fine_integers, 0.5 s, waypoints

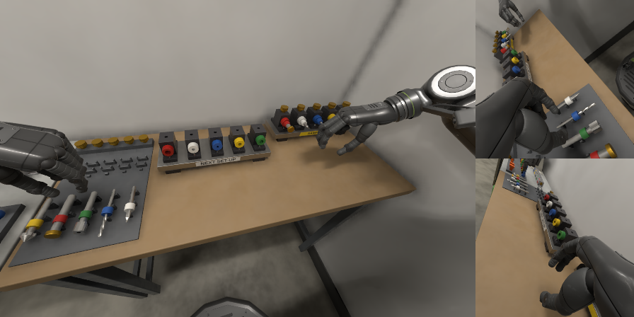R 457 -365 97, 0 28 -96, 44 86 25, 40, tips 15 19 125, 23 74 125, 6 75 125, -10 40 66, -21 39 60. L 436 216 104, 2 -1 -100, 1 100 -1, 15, tips 15 -25 124, 15 -68 125, 6 -44 74, -10 -40 66, -21 -39 59. Base. Head -15 31. Camera 216 -23 363, 66 -22 -72, -24 -97 7
45673,-36539,9700,-6940,-29725,-4179,4003,1527,1917,12463,2336,7378,12511,644,7460,12529,-990,4036,6615,-2141,3912,5968,43591,21619,10437,150,31196,-87,1528,1522,-2543,12442,1523,-6777,12500,627,-4365,7422,-978,-4004,6594,-2146,-3901,5945,0,0,0,-2565,5394

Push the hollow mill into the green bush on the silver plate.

45721,-36530,9668,-6940,-29719,-4178,4037,1539,1892,12464,2361,7394,12491,642,7490,12546,-916,4033,6609,-2127,3886,5938,42943,22972,4485,-52,31384,0,1557,1534,-2525,12445,1570,-6814,12535,608,-4316,7394,-983,-4016,6593,-2094,-3889,5870,-4,7,-1,-2557,5394
